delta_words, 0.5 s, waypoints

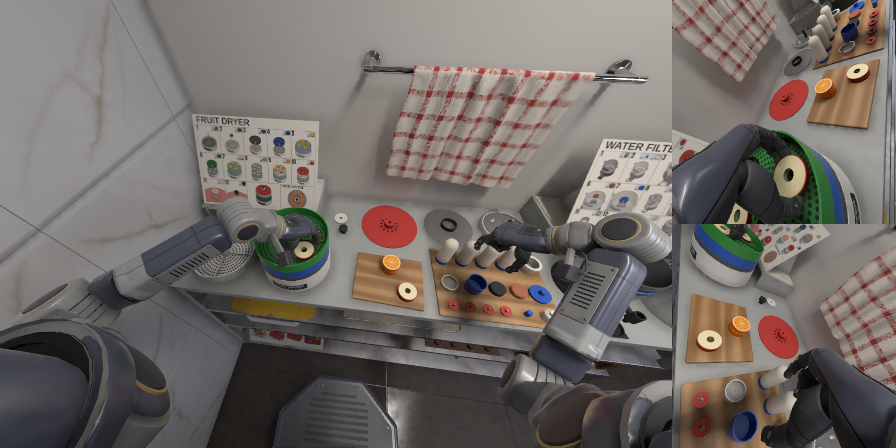R 403 507 312, 4 100 6, -63 -2 78, 46, tips 15 5 125, 15 89 125, 6 43 74, -10 40 66, -22 39 60. L -88 533 357, -3 100 7, -78 2 -63, 51, tips 15 -12 124, 24 -77 126, 7 -78 125, -10 -42 61, -21 -41 55. Base. Head 5 50. Camera 1500, 0 77 64, 100 0 0

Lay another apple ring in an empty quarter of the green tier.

R right 0 tipaway 0 open 1t499500500i500500500m500500500r500500500l500500500 L right 1 down 14 tipaway 0 close 15t500495499i500503500m500503500r500500499l500500499 E501499
